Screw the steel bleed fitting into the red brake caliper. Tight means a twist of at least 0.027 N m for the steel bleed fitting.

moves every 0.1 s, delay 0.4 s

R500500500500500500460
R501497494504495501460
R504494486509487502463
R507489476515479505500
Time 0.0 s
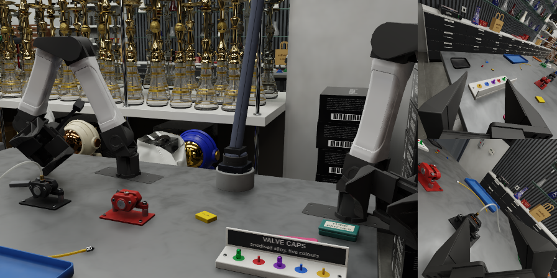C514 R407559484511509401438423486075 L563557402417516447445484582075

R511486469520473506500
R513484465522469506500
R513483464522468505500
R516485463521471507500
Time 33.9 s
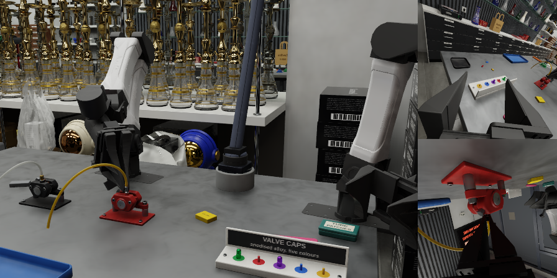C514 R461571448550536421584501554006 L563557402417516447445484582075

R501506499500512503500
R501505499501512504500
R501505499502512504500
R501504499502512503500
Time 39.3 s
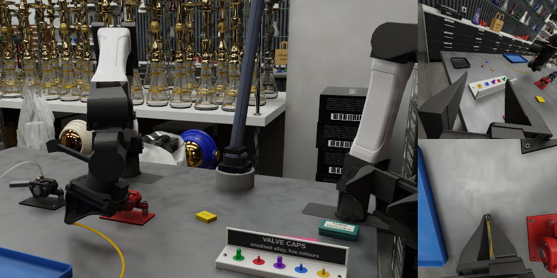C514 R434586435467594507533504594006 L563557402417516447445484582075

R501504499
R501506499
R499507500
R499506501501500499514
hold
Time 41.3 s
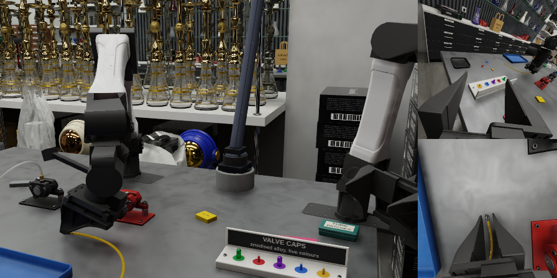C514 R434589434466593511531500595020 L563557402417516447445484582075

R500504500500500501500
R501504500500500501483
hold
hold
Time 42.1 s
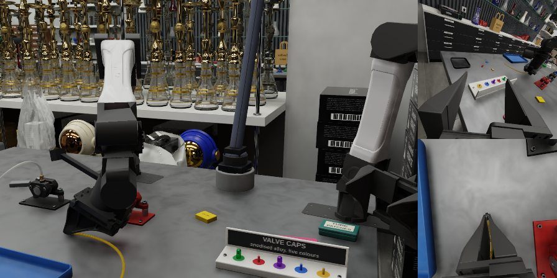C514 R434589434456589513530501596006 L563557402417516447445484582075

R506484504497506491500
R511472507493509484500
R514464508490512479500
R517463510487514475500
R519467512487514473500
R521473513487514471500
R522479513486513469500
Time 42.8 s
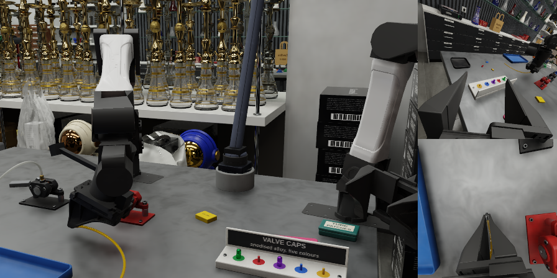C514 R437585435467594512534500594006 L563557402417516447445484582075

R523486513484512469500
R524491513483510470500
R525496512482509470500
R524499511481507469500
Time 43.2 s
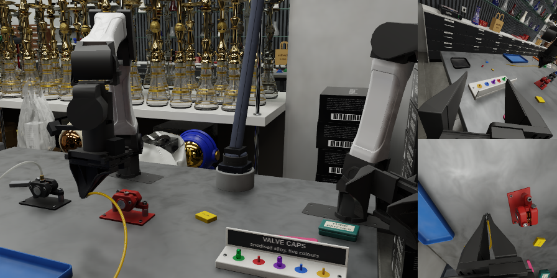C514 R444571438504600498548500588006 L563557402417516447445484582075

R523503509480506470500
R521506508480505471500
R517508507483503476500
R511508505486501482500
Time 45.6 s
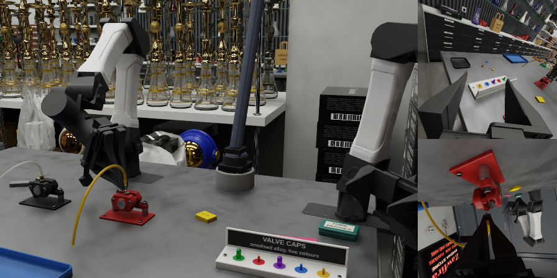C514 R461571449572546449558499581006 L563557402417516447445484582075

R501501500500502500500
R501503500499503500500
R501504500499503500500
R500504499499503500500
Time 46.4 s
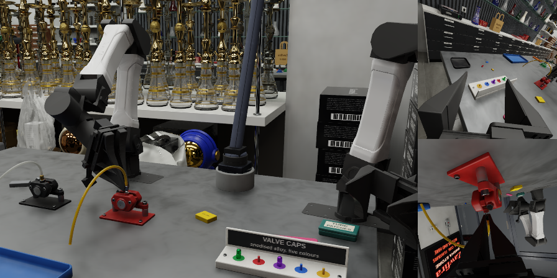C514 R462571449571545446561499579006 L563557402417516447445484582075

hold
hold
hold
hold
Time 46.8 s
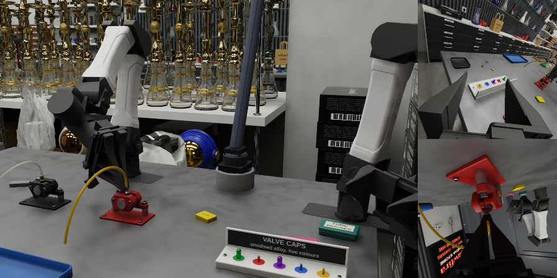C514 R462572449570544444563498577006 L563557402417516447445484582075

hold
R501503500500501501500
R501504500500504502500
R500505499501507503500
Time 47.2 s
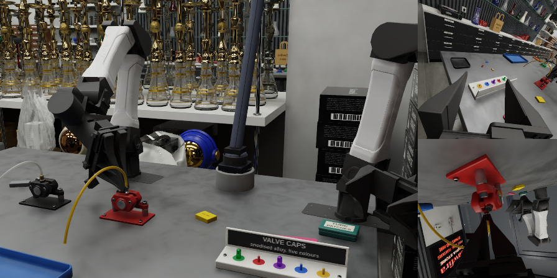C514 R462572449570544444563498577006 L563557402417516447445484582075

R500505499501510503500
R500505499501512504500
R500505498501514505500
R500506499502515505500
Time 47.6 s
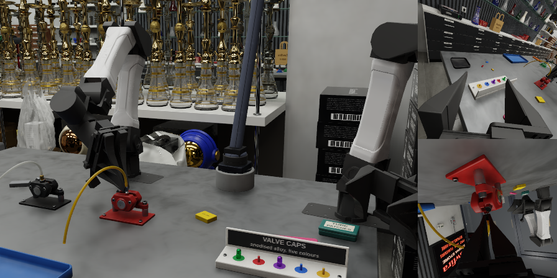C514 R462572449567544441567498575006 L563557402417516447445484582075

R500505498502514505500
R500505499502514504500
R500505498501514504500
R500505498501515504500
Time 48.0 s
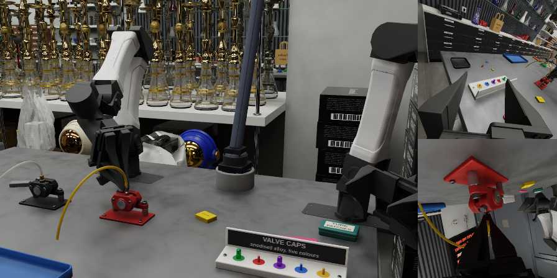C514 R461572448556545430579498562006 L563557402417516447445484582075

R500505498501514504500
R500505498500514504500
R500504498500514504500
R500504498499515503500
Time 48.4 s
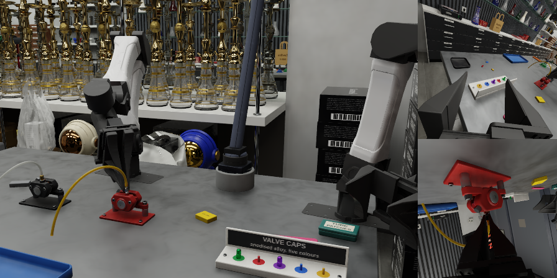C514 R461572448541546421589498545006 L563557402417516447445484582075

R500503498499514503500
R499503498499514503500
R499503498500514503500
R499502498499515503500
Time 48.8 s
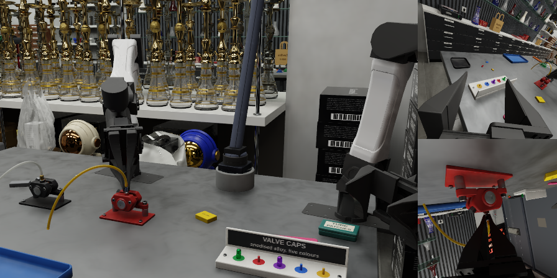C514 R461572448523547415597499526006 L563557402417516447445484582075

R499500498499515503500
R499498498500514502500
R500496498500512502500
R500494498500509501500
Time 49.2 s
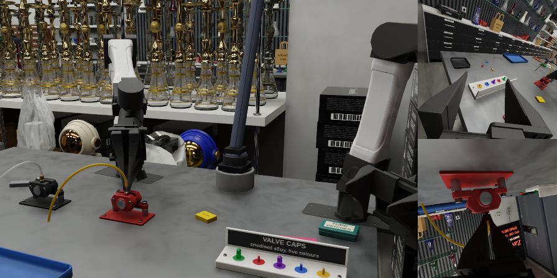C514 R460572448506546411600499506006 L563557402417516447445484582075

R501494498499505501500
hold
hold
hold
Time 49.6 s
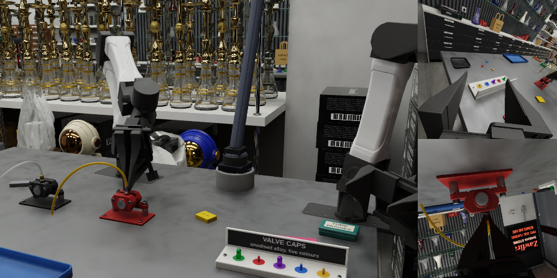C514 R460572448491546412599499490006 L563557402417516447445484582075

R502494498499500500500
hold
R501495498499500500523
R501497498
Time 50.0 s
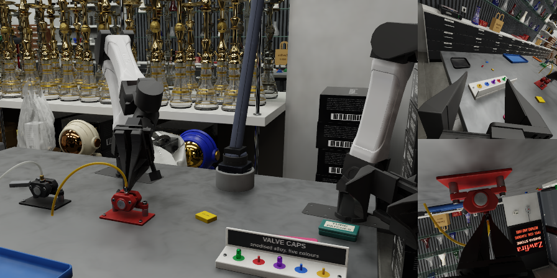C514 R460572448487547412599499485006 L563557402417516447445484582075

R501499499
R501500499
R500500500501498500500
R501500502507492498500
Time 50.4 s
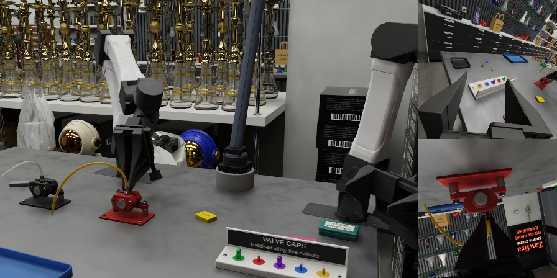C514 R460572448487547413599499485011 L563557402417516447445484582075

R503499502514484496500
R503494500519477496500
R504491499521472497500
R503491499522469499500
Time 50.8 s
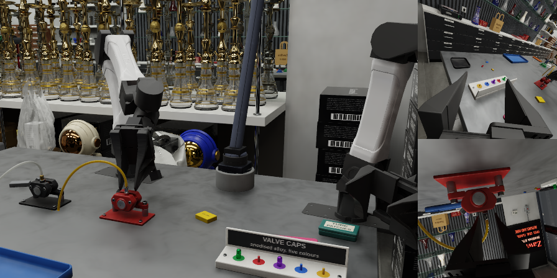C514 R461572448490547412599499488029 L563557402417516447445484582075

R502493499522468502500
R500493499521467505500
R500494499521466508500
R499495499519466510500
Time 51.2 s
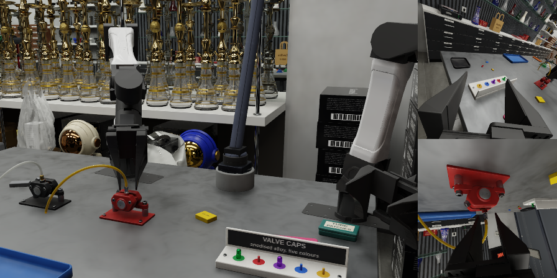C514 R461572448513570430598501519029 L563557402417516447445484582075

R498496500518466512500
R499496501516463513500
R499497502514461514500
R498499501510460514500
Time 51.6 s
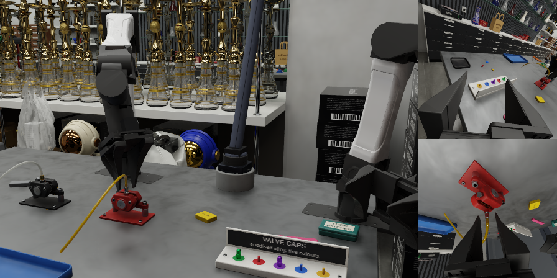C514 R461572449524591465581502559029 L563557402417516447445484582075

R498500500507458513495
R499502499504455507500
R500503499502452500500
R500505499501451496500
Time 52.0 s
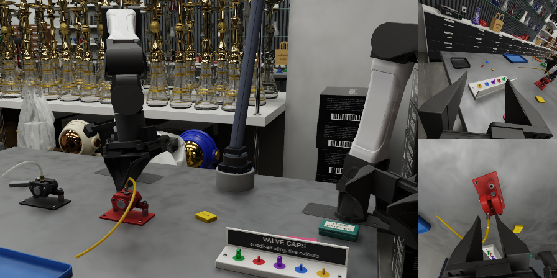C514 R460573450511599494543500590029 L563557402417516447445484582075

R501504501501453495495
R501502501501461496500
R502501501501471497495
R502501501501484498500
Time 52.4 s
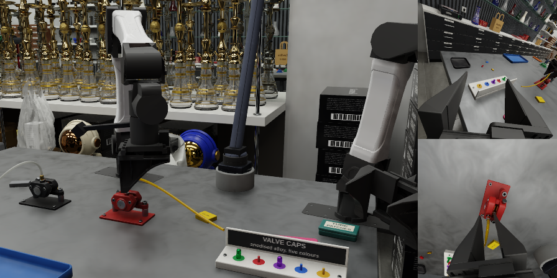C514 R461574450498600500483499599024 L563557402417516447445484582075

R501500502501494499495
hold
R500500501500500500497
hold
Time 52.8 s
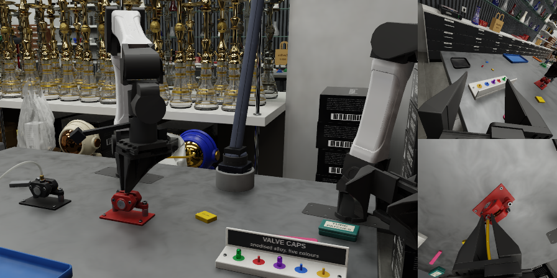C514 R461574450497600500439498579014 L563557402417516447445484582075

hold
hold
R500499501500500500497
hold
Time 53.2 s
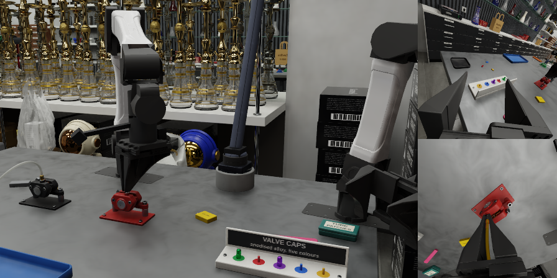C514 R461574450497600500437498578007 L563557402417516447445484582075

hold
hold
hold
hold
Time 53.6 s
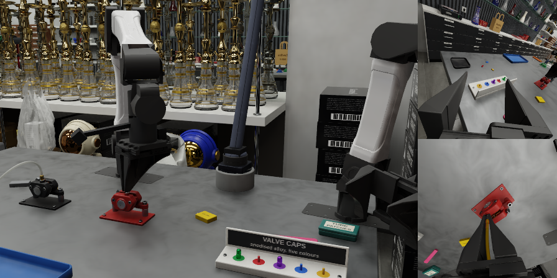C514 R461574450497600500437498578007 L563557402417516447445484582075

R500499501499502500500
R500499501499515501500
R499498501498531502500
R499497501499546504500
R499496501499555506500
R500496501500560507500
R501496501500561506500
R503496501500561506500
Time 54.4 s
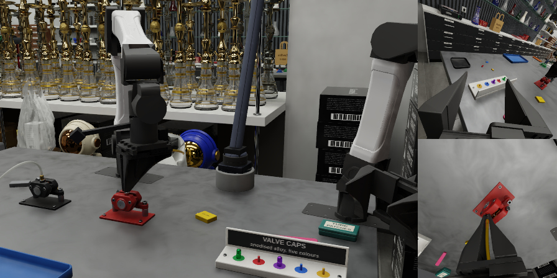C514 R461574450498600499453500588007 L563557402417516447445484582075

R504496501500561506500
R504497500500560506500
R504497500500561506500
R505498500500560506500
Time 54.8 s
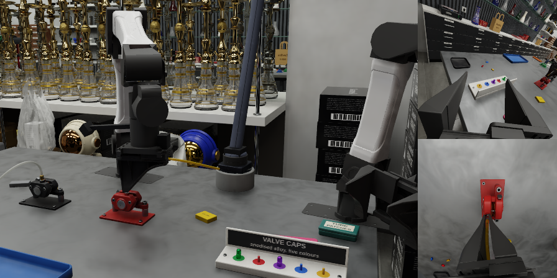C514 R461574450499600500518500598007 L563557402417516447445484582075

R505498500500561506500
R504498499500560506500
R504499499500560506500
R503500499500560506500
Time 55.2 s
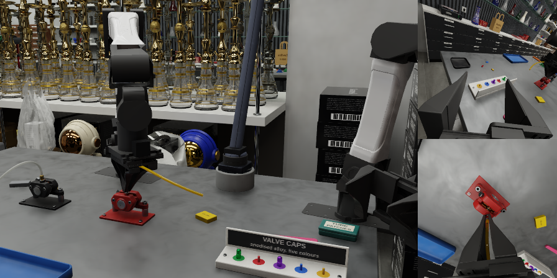C514 R460574450500600501590500544007 L563557402417516447445484582075

R503500500500561506500
R502501500500560506500
R501501500500560506500
R500501500500560507500
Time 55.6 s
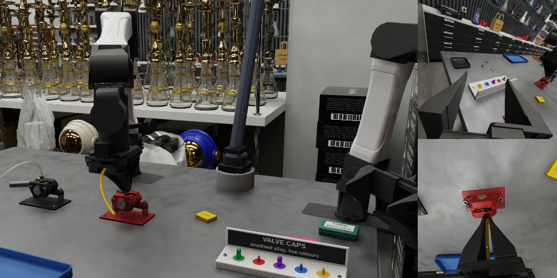C514 R460574450500600501593500463007 L563557402417516447445484582075

R499501500500558506500
R499501501500548505500
R499501501500533504516
R499499501500506501500
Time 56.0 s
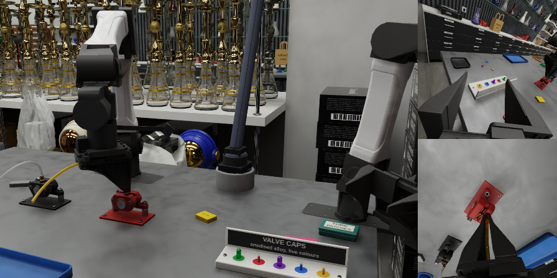C514 R460574450501600499534499406007 L563557402417516447445484582075

R500497501500479497500
R502496501500457495500
R501497500500445494500
R499498500500442493500
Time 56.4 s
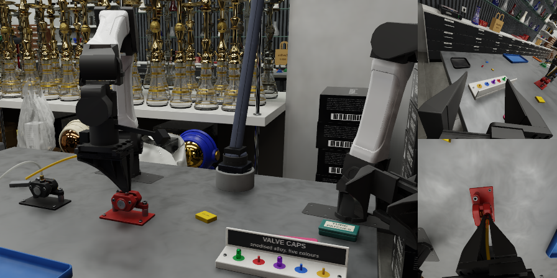C514 R460574451500600498469498405016 L563557402417516447445484582075

R499498500499440493500
R499498500499440493500
R500498500499439494500
R499499500499440494500
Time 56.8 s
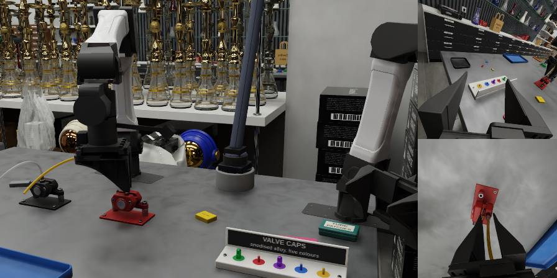C514 R460574451501600499516498401023 L563557402417516447445484582075

R499500500500439494500
R498501500500439494500
R498501500500440494500
R498501500500440494500
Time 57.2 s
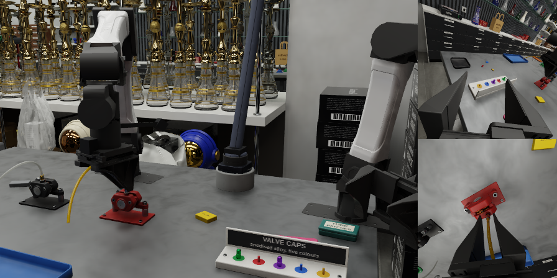C514 R460573450501600500583499445023 L563557402417516447445484582075

R498502500500440494500
R497502501500440494500
R497501500500439494500
R498501499500440493500
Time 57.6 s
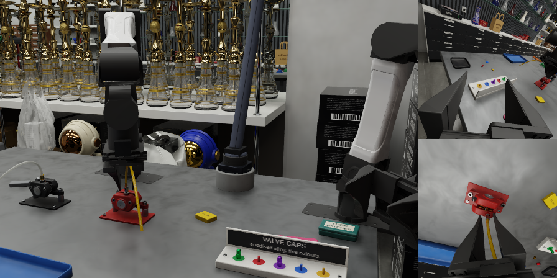C514 R460574450500600501597499525023 L563557402417516447445484582075

R499502499500440493500
R499503500500439493500
R500503501500442493495
R501502501500451494500
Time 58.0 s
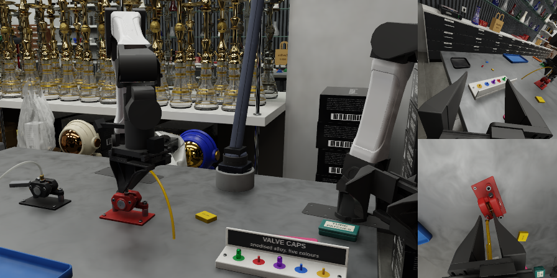C514 R460574450499600501546499589023 L563557402417516447445484582075

R502501501500463496495
R502501500500479497500
R501500501500492499496
hold
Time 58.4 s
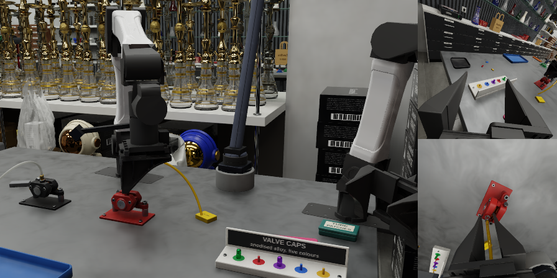C514 R461574450499600500466500594019 L563557402417516447445484582075

R499500501499500500497
hold
R500500501500500500500
hold
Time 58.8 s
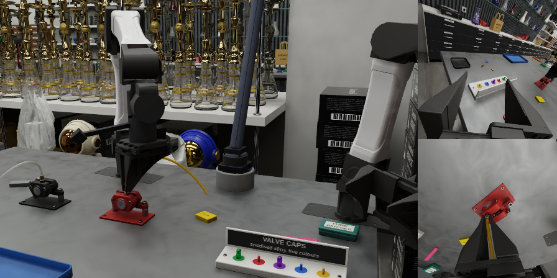C514 R462574451499600499436500577010 L563557402417516447445484582075

R499499501500501500497
R499499500500500500505
hold
hold
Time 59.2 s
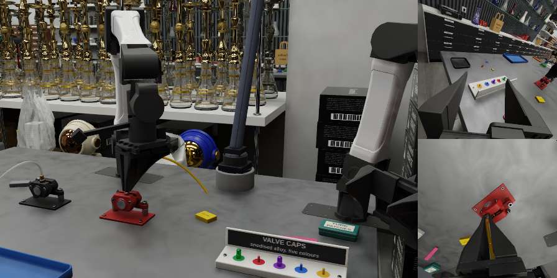C514 R462574451499600498436501577007 L563557402417516447445484582075

R500499501500516502500
R499498501500532503500
R498497501501547505500
R499496501501555506500
R500496501500560507500
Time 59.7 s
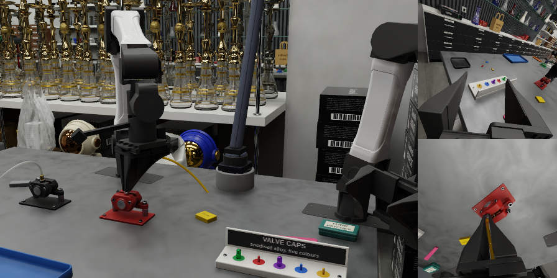C514 R462574451499600498437501577007 L563557402417516447445484582075

R502496501500560507500
R502497501500561507500
R503497501500561507500
R504497501500561506500
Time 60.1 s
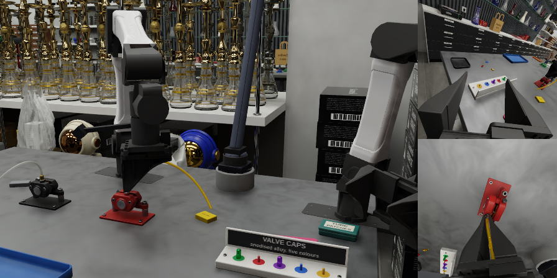C514 R462574450500600500497500600007 L563557402417516447445484582075

R504497501501560506500
R504498501501560506500
R504498500501560505500
R504499500500560505500
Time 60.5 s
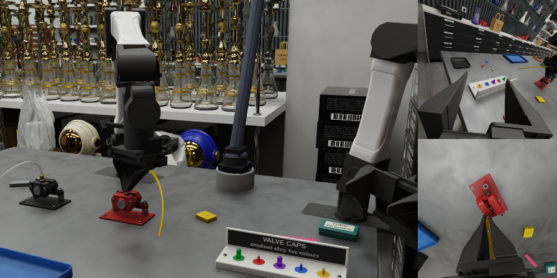C514 R461574449499600500573500569007 L563557402417516447445484582075

R504499500501560506500
R503500501501560506500
R503500500500560505500
R502501500500560505500
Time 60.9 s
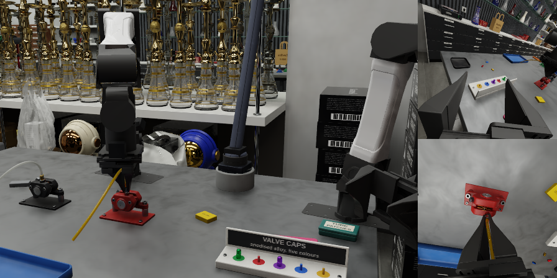C514 R460574449500600500600500492007 L563557402417516447445484582075

R502501500501561506500
R501501500501561506500
R501502501500559506500
R500502501500548505500
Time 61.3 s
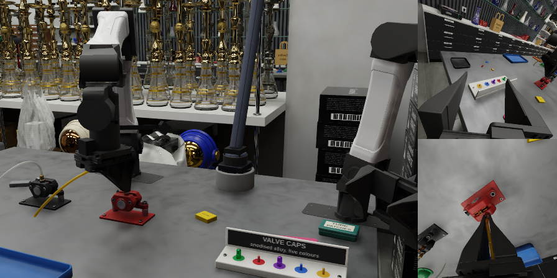C514 R460574450500600499562499422007 L563557402417516447445484582075

R499501500500534503516
R500499500500506500500
R500498500500479497500
R502497500499457495500
